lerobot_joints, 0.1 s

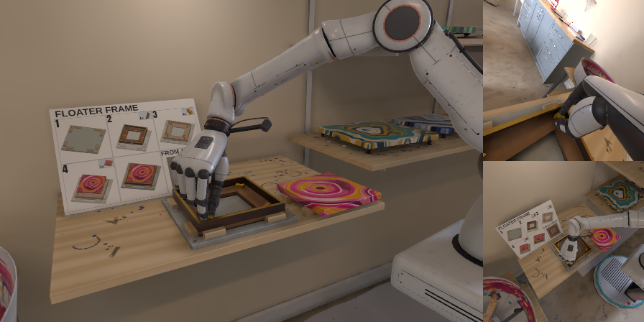R joints -32 34 83 23 81 -133, 488 453 887, -2 9 -100, -52 85 8, 0, tips 22 52 176, 24 80 179, 9 64 89, -14 61 79, -31 59 72. Torso joints 431. Base. Camera -162 773 1240, 80 -52 -30, -55 -84 -2
{"j1.pos": -32.2, "j2.pos": 34.3, "j3.pos": 83.1, "j4.pos": 22.8, "j5.pos": 80.7, "j6.pos": -132.8, "grip.pos": 0, "thumb_x.pos": 21.7, "thumb_y.pos": 52.0, "thumb_z.pos": 176.3, "index_x.pos": 23.5, "index_y.pos": 79.6, "index_z.pos": 178.6, "middle_x.pos": 9.2, "middle_y.pos": 64.2, "middle_z.pos": 88.9, "ring_x.pos": -14.2, "ring_y.pos": 60.7, "ring_z.pos": 79.3, "little_x.pos": -31.3, "little_y.pos": 59.4, "little_z.pos": 72.0, "t1.pos": 430.9, "forward.pos": 0.0, "left.pos": 0.0, "turn_left.pos": 0.0}

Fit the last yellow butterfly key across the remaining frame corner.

{"j1.pos": -32.0, "j2.pos": 34.2, "j3.pos": 83.1, "j4.pos": 22.7, "j5.pos": 80.9, "j6.pos": -133.0, "grip.pos": 1, "thumb_x.pos": 22.7, "thumb_y.pos": 49.6, "thumb_z.pos": 176.3, "index_x.pos": 23.5, "index_y.pos": 81.6, "index_z.pos": 178.1, "middle_x.pos": 9.2, "middle_y.pos": 64.1, "middle_z.pos": 88.6, "ring_x.pos": -14.6, "ring_y.pos": 60.8, "ring_z.pos": 79.3, "little_x.pos": -30.4, "little_y.pos": 58.6, "little_z.pos": 72.8, "t1.pos": 430.8, "forward.pos": -0.1, "left.pos": 0.1, "turn_left.pos": 0.0}
